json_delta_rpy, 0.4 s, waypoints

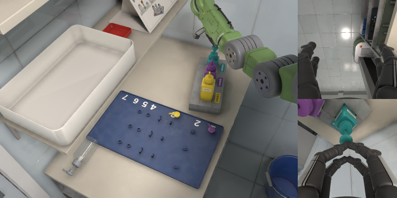R 478 -689 1041, -23 -35 -91, 82 -57 1, 0, tips 18 -4 146, 18 6 147, -18 4 147, -18 -6 146. L 466 361 1043, 0 0 -100, 0 -100 0, 126, tips 18 74 147, 18 -74 147, -18 -74 147, -18 74 147. Base. Camera 189 321 1873, 37 -52 -77, -86 -51 -7

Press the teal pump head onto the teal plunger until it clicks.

{"right": {"position": {"x": -2.1, "y": 1.5, "z": -5.7}, "rotation": {"roll": 0.7, "pitch": 0.6, "yaw": -0.9}, "thumb": {"thumb_x": 1.1, "thumb_y": 28.5, "thumb_z": -19.6}, "index": {"index_x": 0.0, "index_y": -40.8, "index_z": -30.8}, "middle": {"middle_x": 0.0, "middle_y": -39.7, "middle_z": -30.9}, "ring": {"ring_x": 0.0, "ring_y": 37.7, "ring_z": -28.7}}, "left": {"position": {"x": 1.6, "y": -2.2, "z": 0.2}, "rotation": {"roll": 0.1, "pitch": 0.0, "yaw": 0.0}}, "base": {"forward": 0.0, "left": 0.3, "turn_left": 0.0}}
